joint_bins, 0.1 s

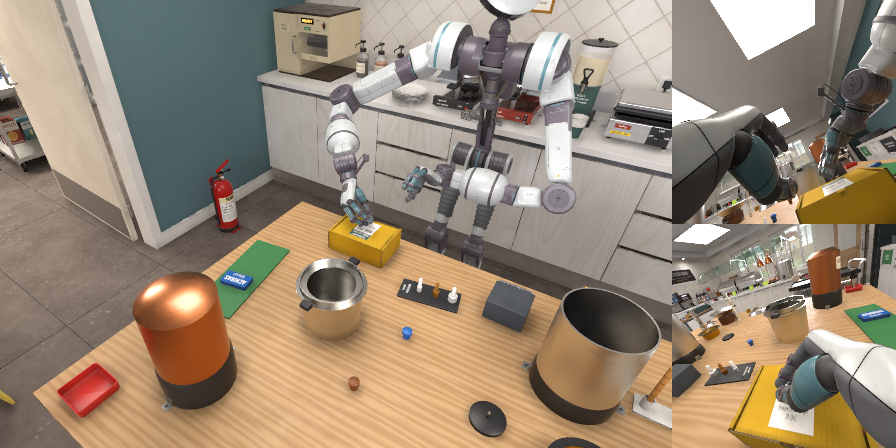R joints 45 56 -59 101 75 -22 44, 664 -162 127, -2 74 -67, 100 3 0, 0, tips 22 50 152, 30 65 154, 6 67 154. L joints 34 26 -87 115 -78 -83 95, 480 -96 175, 91 -11 -39, -40 -3 -92, 50, tips 21 -23 153, 30 -93 155, 6 -94 155. Torso joints 556. Base. Camera 1755 476 1000, -66 -48 -58, -58 81 0

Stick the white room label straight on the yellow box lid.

127 128 127 128 128 129 127 0 128 128 128 128 128 128 128 128 128 128 128 128 128 128 128 128 149 128 131 128 128 125 128 128 125 128 128 128 128 128
